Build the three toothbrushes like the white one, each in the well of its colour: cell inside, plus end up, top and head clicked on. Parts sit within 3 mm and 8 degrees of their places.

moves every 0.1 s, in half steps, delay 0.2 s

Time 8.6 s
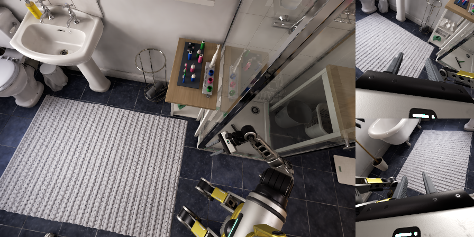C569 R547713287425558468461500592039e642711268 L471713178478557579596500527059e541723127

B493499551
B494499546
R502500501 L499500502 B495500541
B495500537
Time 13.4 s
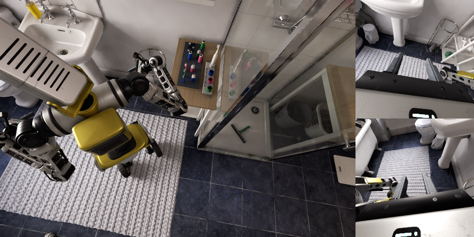C569 R429713408418558501501500600039e508711352 L315713339511557581599500486059e359724264

B526500487
B521500489
R502500499 B516500491
B511500494
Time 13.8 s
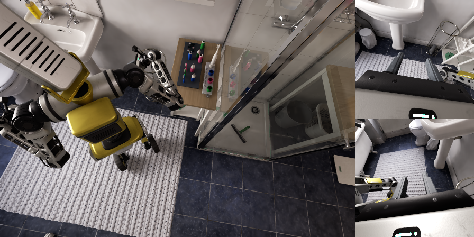C569 R427713420418558505506500600039e503711359 L309713356515557580598500481059e349724279

B506500497
B502500498
B501500495
B502500488
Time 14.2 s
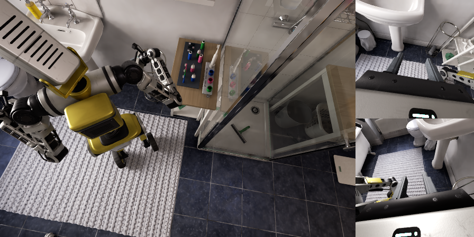C569 R426713424419558506508500600039e501711362 L307713362517557580598500479059e346724285

B504500481
B506500474
L501500502 B508500468
B509500463
